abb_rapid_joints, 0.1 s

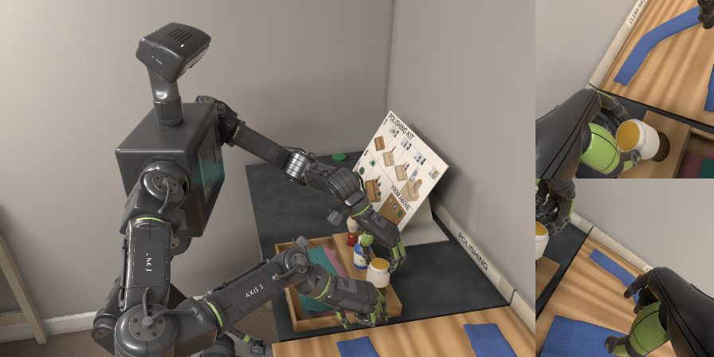R joints 53 75 -68 127 29 -53 63, 474 -284 144, 26 1 -97, 96 9 26, 41, tips 15 8 124, 15 85 125, 7 44 74, -10 40 66, -21 39 59. L joints 56 3 -60 87 26 -85 42, 522 -88 127, 0 0 -100, -93 37 0, 41, tips 14 -19 124, 21 -75 126, 4 -75 126, -13 -67 122, -28 -69 109. Torso joints 438. Base. Camera 396 -945 880, -14 85 -51, 99 12 -7
T_ROB_R: MoveAbsJ [52.7,75.3,-67.7,126.9,28.9,-52.6,63.4], vmax, fine, tool0;
T_ROB_R: g_MoveTo 41.1;
T_ROB_R: Set_thumb [15.3,8.2,124.4];
T_ROB_R: Set_index [14.7,84.9,125.4];
T_ROB_R: Set_middle [6.7,43.7,73.9];
T_ROB_R: Set_ring [-10.2,40.0,65.9];
T_ROB_R: Set_little [-21.1,39.0,59.4];
T_ROB_L: MoveAbsJ [55.8,2.6,-59.5,87.5,25.6,-84.6,41.9], vmax, fine, tool0;
T_ROB_L: g_MoveTo 41.0;
T_ROB_L: Set_thumb [14.5,-19.2,124.4];
T_ROB_L: Set_index [21.4,-75.0,125.9];
T_ROB_L: Set_middle [4.0,-75.2,126.2];
T_ROB_L: Set_ring [-12.6,-67.1,121.6];
T_ROB_L: Set_little [-27.9,-68.7,109.3];
Set_torso [437.8];
Set_base [0.0,0.0,0.0];

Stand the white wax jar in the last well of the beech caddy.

T_ROB_R: MoveAbsJ [52.7,75.2,-67.8,126.8,28.9,-52.6,63.4], vmax, fine, tool0;
T_ROB_R: g_MoveTo 41.3;
T_ROB_R: Set_thumb [14.4,8.0,124.4];
T_ROB_R: Set_index [14.8,84.7,125.4];
T_ROB_R: Set_middle [6.6,43.9,73.4];
T_ROB_R: Set_ring [-10.3,39.9,65.9];
T_ROB_R: Set_little [-21.4,39.0,59.2];
T_ROB_L: MoveAbsJ [54.0,2.5,-60.4,86.9,24.5,-82.5,42.2], vmax, fine, tool0;
T_ROB_L: g_MoveTo 26.0;
T_ROB_L: Set_thumb [18.5,-56.4,112.0];
T_ROB_L: Set_index [20.3,-51.9,119.8];
T_ROB_L: Set_middle [4.7,-60.5,121.6];
T_ROB_L: Set_ring [-12.6,-67.6,121.7];
T_ROB_L: Set_little [-27.0,-68.9,109.3];
